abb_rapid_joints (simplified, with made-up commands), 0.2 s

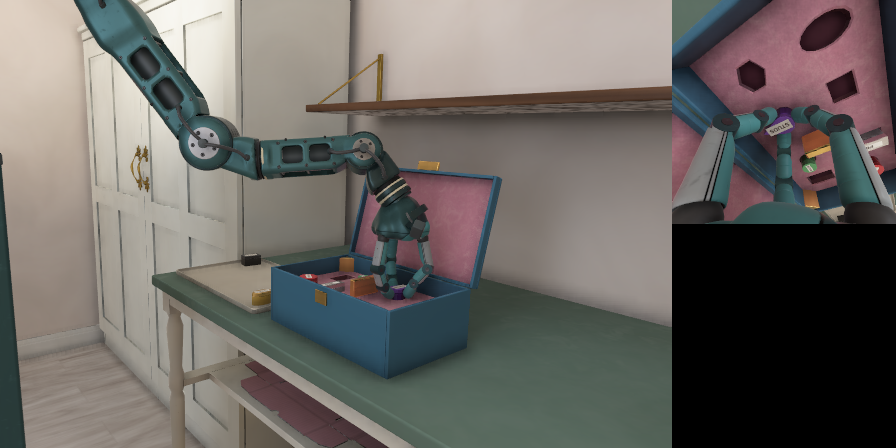R joints 35 29 66 -15 -58 -157, 494 -324 88, -2 -1 -100, -58 81 0, 21, tips 0 -19 152, 16 9 152, -16 9 153. Torso joints 719. Base. Camera -91 -983 349, 56 81 -17, 83 -56 2
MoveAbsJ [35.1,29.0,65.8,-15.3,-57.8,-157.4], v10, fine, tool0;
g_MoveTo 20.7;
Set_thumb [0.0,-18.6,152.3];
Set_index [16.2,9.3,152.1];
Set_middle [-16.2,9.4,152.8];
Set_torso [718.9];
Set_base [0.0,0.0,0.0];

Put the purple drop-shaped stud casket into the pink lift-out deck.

MoveAbsJ [35.1,29.1,65.6,-15.4,-57.6,-157.3], v10, fine, tool0;
g_MoveTo 6.0;
Set_thumb [0.0,-12.6,149.3];
Set_index [8.2,4.4,148.1];
Set_middle [-7.2,3.3,147.7];
